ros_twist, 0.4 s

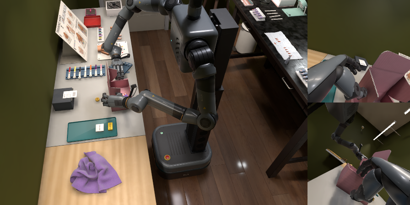R 429 -155 59, 0 73 -68, 0 68 73, 50, tips 17 14 123, 27 80 124, 6 81 125, -16 80 121. L 498 76 154, 18 -85 -49, -98 -16 -8, 50, tips 17 -13 123, 27 -80 125, 6 -80 125, -16 -80 121. Base. Camera 436 1072 1218, -12 -64 -76, -99 17 1

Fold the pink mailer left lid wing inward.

right_twist: {linear: {x: 0.000, y: 0.000, z: 0.000}, angular: {x: 0.00, y: 0.00, z: 0.00}}
right_gripper: {position: 0.035}
right_thumb: {thumb_x: 0.000, thumb_y: 0.000, thumb_z: 0.000}
right_index: {index_x: 0.000, index_y: 0.000, index_z: 0.003}
right_middle: {middle_x: 0.000, middle_y: -0.003, middle_z: 0.001}
right_ring: {ring_x: 0.000, ring_y: 0.000, ring_z: 0.000}
left_twist: {linear: {x: 0.002, y: -0.088, z: 0.000}, angular: {x: 0.00, y: 0.01, z: -0.43}}
left_gripper: {position: 0.053}
left_thumb: {thumb_x: 0.000, thumb_y: 0.000, thumb_z: 0.000}
left_index: {index_x: 0.000, index_y: 0.000, index_z: 0.000}
left_middle: {middle_x: 0.000, middle_y: 0.000, middle_z: 0.000}
left_ring: {ring_x: 0.000, ring_y: 0.000, ring_z: 0.000}
cmd_vel: {linear: {x: 0.000, y: 0.000}, angular: {z: 0.000}}
